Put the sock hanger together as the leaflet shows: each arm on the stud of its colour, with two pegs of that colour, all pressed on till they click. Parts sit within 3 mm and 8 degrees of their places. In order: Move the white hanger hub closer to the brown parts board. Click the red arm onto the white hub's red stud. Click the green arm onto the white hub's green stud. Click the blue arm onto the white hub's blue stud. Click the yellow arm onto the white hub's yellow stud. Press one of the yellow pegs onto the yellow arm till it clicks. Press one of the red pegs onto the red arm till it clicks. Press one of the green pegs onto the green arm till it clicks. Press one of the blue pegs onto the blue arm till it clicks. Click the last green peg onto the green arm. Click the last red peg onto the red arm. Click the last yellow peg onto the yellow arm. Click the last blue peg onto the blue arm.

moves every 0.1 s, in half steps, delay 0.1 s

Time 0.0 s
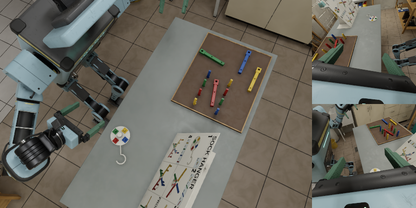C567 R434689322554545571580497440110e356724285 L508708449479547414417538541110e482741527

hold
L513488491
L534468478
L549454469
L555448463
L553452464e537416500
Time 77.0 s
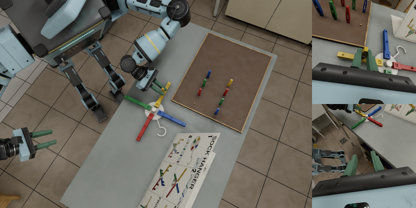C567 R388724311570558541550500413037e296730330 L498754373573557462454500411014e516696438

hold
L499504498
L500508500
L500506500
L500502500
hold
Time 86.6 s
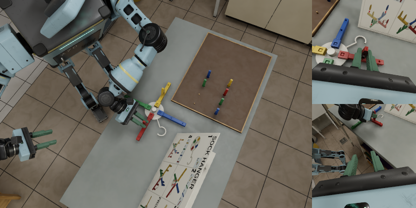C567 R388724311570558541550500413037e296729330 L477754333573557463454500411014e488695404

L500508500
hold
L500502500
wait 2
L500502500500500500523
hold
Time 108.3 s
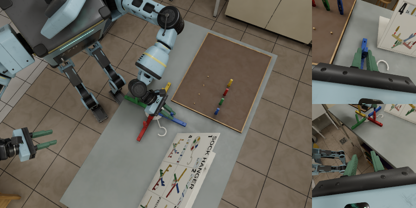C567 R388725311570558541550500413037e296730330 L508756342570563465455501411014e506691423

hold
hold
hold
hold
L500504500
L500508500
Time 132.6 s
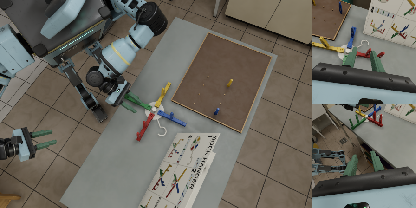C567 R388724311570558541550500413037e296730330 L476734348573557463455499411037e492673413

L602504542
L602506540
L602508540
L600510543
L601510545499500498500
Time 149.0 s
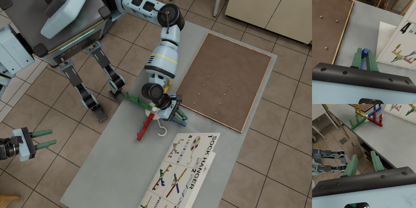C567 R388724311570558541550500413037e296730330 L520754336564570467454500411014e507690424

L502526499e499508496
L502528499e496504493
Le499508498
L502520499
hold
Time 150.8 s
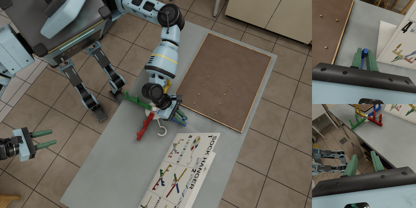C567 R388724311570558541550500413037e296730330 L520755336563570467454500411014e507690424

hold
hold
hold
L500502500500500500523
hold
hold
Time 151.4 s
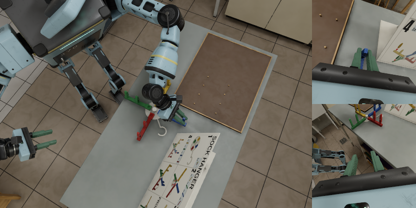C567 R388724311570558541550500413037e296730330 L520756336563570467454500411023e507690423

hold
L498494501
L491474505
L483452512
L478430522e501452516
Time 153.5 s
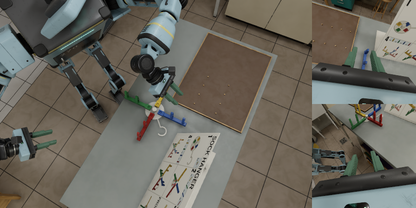C567 R388724311570558541550500413037e296730330 L513723349563570467454500411037e509671437

done
